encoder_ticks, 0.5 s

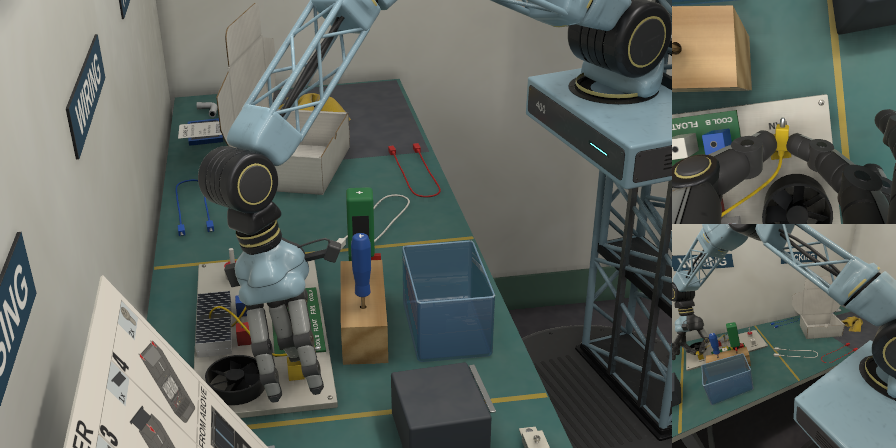R joints -13 56 14 74 -2 61 -45, 763 324 74, -22 9 -97, 37 93 1, 8, tips 0 -19 175, 30 94 176, 0 12 177, -30 94 176. Torso joints 508. Base. Camera 1009 1405 893, -24 -84 -49, -95 30 -5
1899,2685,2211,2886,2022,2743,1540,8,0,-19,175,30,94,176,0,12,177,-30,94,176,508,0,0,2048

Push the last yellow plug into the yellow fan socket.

1899,2689,2211,2892,2022,2733,1540,0,0,-11,172,30,94,176,0,0,172,-30,94,176,508,0,0,2048
